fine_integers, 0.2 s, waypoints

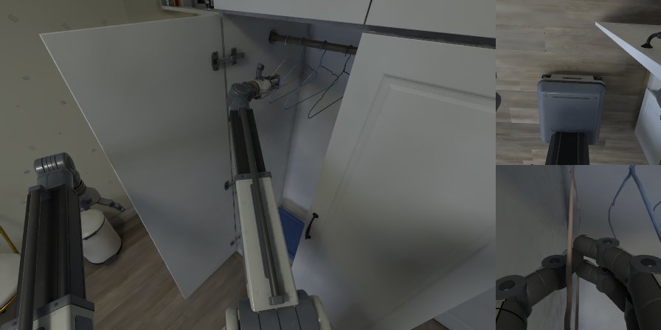R 557 -794 1332, 13 -99 -4, -99 -13 -1, 0, tips 0 -4 145, 12 4 146, -12 4 146. L 670 -27 1027, 0 0 -100, 0 -100 0, 126, tips 0 75 145, 12 -74 147, -12 -74 147. Camera 19 -63 1640, 52 -55 -65, -73 -68 0
55657,-79403,133183,13273,-11822,12897,0,0,-450,14460,1152,429,14625,-1152,429,14625,67028,-2688,102715,-31402,13,29,12610,0,7516,14543,1151,-7410,14652,-1152,-7410,14652

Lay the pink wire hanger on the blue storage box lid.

55750,-80253,134710,11799,-10501,13860,0,0,-262,14369,1151,344,14611,-1151,344,14611,66996,-2689,102755,-31409,13,14,12610,0,7516,14543,1151,-7410,14652,-1152,-7410,14652
